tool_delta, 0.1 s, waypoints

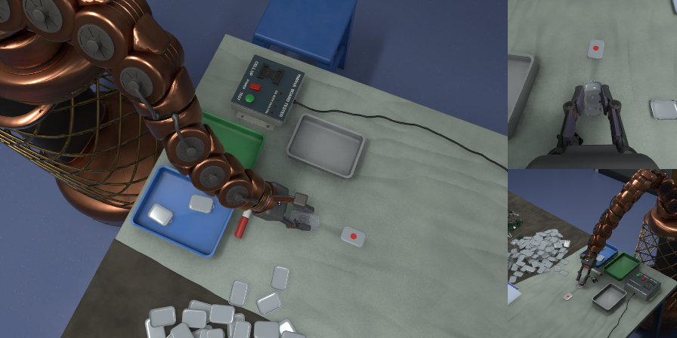R 106 871 173, 71 69 -17, -23 0 -97, 28. Camera 910, -1 95 31, 100 1 0

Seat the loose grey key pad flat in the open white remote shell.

R505500518501501500497
